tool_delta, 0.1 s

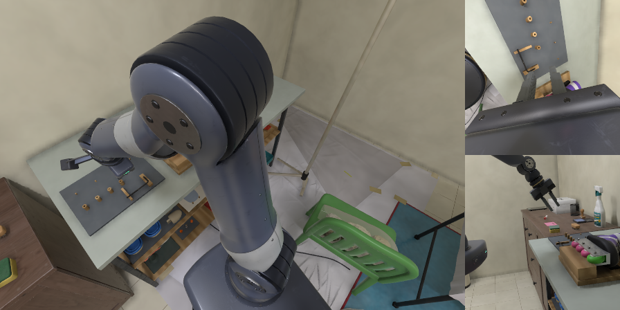R -335 508 371, -37 86 34, -65 -51 57, 28. Base. Camera 710, 1 77 63, 100 -1 0

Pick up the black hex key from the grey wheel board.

R500487521
